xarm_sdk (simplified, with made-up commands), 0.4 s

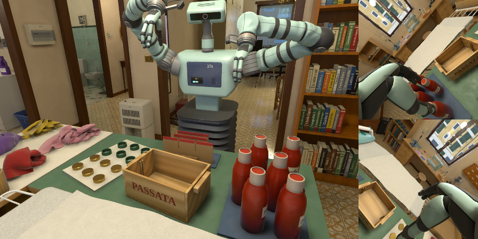R 513 -52 511, 0 0 -100, 100 0 0, 81, tips 13 -10 103, 18 89 104, 3 90 105. L 411 224 390, 0 0 -100, -100 0 0, 56, tips 13 -5 105, 18 -73 106, 4 -74 105. Base. Camera 1214 334 534, -86 -37 -36, -38 92 -3
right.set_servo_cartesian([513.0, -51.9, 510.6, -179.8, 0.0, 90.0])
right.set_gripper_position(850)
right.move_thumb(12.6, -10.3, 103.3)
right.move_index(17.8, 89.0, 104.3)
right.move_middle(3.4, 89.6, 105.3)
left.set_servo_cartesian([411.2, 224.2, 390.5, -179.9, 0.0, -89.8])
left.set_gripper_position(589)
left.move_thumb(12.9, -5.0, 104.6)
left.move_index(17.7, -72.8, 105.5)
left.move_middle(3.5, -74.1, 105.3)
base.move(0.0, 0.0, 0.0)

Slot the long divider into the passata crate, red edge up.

right.set_servo_cartesian([512.6, -53.3, 510.8, -179.7, -0.1, 90.0])
left.set_servo_cartesian([411.0, 141.4, 295.2, -179.9, 0.0, -89.3])
left.set_gripper_position(255)
left.move_thumb(12.8, -21.4, 104.7)
left.move_index(17.7, -58.4, 105.6)
left.move_middle(3.6, -55.6, 105.4)
base.move(0.0, 0.1, 0.0)
